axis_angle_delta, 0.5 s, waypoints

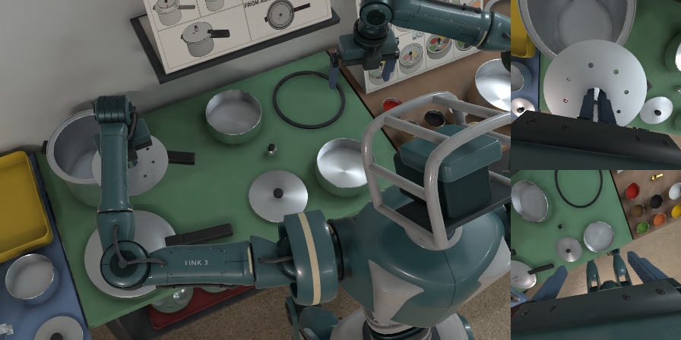R 417 6 365, 0 0 -100, 0 -100 0, 110. L 389 532 226, 7 3 -100, 24 -97 -1, 8. Base. Camera -325 383 1307, 51 -10 -86, -19 -98 0

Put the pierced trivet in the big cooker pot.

right position: 0.0 0.0 0.0
left position: 0.0 0.0 0.0; gripper: 1.2
base: -0.3 1.3 -0.3
